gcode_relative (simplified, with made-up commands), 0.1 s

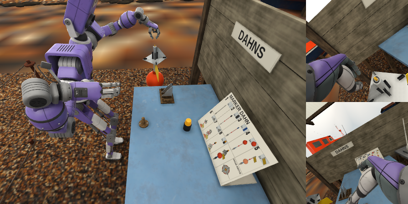R 262 -402 1290, 27 84 -47, 95 -31 0, 96, tips 15 -12 123, 21 106 124, 4 106 125, -13 107 122. L 500 439 1133, 8 4 -100, -100 -3 -8, 20, tips 15 -30 124, 23 -65 125, 6 -65 125, -10 -41 65. Base. Camera 443 -885 1658, 2 71 -71, 100 -4 -2

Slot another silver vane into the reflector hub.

T2 G91 G1 X9.4 Y-5.6 Z-1.5 A0.0 B-0.3 C-4.1 S22.3
T2 M100 (middle) 0.0 -1.0 0.0
